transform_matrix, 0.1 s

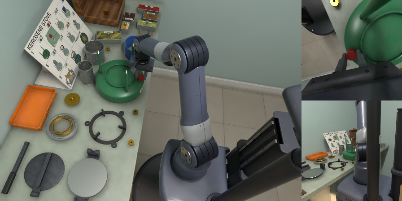R 329 -388 97, 0 0 -100, 100 -5 0, 31. Base. Camera 276 355 1035, -1 -54 -84, -99 -12 9
matrix: 0.046 0.999 -0.004 0.329 0.999 -0.046 -0.001 -0.388 -0.001 -0.004 -1.000 0.097; gripper: 0.031
base: 0.000 0.000 0.000

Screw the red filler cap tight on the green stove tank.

matrix: -0.235 0.972 0.004 0.329 0.972 0.235 0.002 -0.387 0.001 0.004 -1.000 0.096; gripper: 0.046
